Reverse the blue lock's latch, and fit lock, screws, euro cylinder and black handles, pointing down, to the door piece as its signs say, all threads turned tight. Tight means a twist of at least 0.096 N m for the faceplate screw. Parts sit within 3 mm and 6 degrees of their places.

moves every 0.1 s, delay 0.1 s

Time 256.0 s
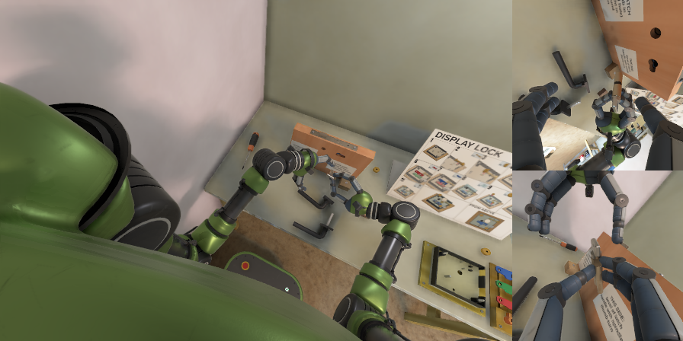C561 R566669336439493579551421533002t500491644i512510646m488511646e556654230 L547664336556583506574447541112t500565646i512436646m488436647e445655266

R508495513530489462500 L492510503
R508496514528490464500 L493509502
R509496516521493472500 L494507501501499501500
R509497517513495482500 L495506500
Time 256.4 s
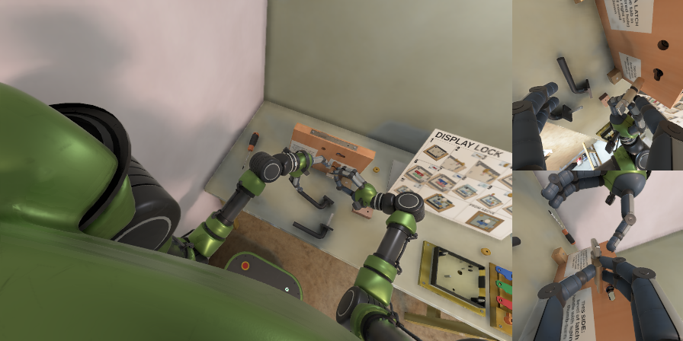C561 R569668340428497569512401508002t500491644i512510646m488511646e559653234 L545668337555583508573447542112t500565646i512436646m488436647e444655265

R507498513507498491500
hold
L499500500
hold
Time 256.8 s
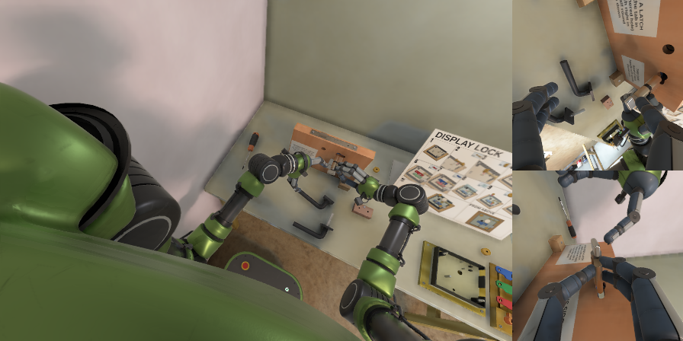C561 R571668344426500567500400500002t500491644i512510646m488511646e561652237 L544669337555583508574447542112t500565646i512436646m488436647e443655264

hold
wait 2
R501499502503500504500t500525486i500475486m500475486
R502500504506501508500
R504500508506501508500
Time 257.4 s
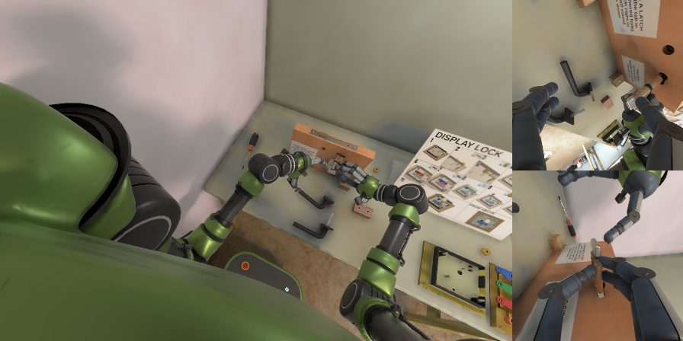C561 R571667344426497567502400498002t500491644i512510646m488510646e561652238 L544669337555583508574447542112t500565646i512436646m488436647e444655264

R505500510
R505499511
R505499511
R504499508
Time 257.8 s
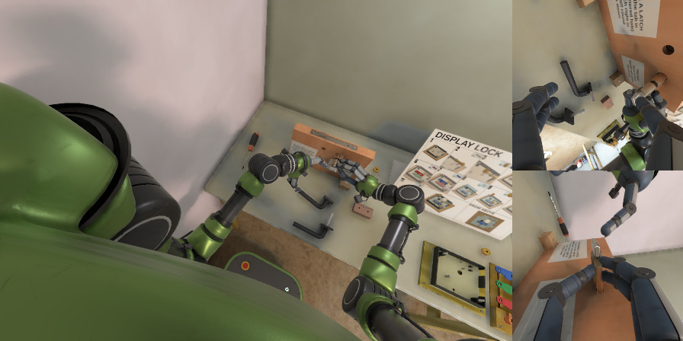C561 R573668347427490567507400494002t500490644i512510646m488510646e563651240 L544669337555583508574447542112t500565646i512436646m488436647e443655264

hold
hold
hold
hold
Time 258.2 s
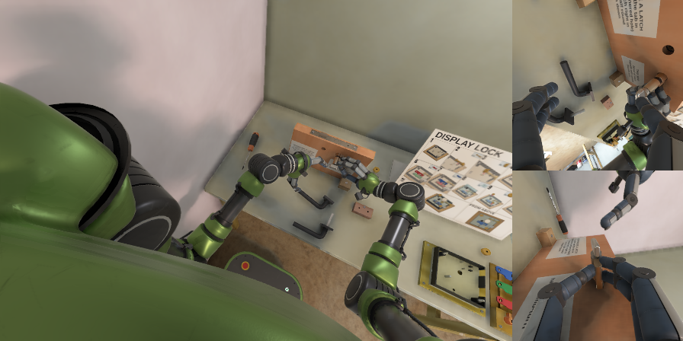C561 R574668349427490567507400494002t500490644i512510646m488510646e564651242 L544669337555583508574447542112t500565646i512436646m488436647e443655264

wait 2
R501499502
R502499505
R503499507
R503499508500501500500
R502499505
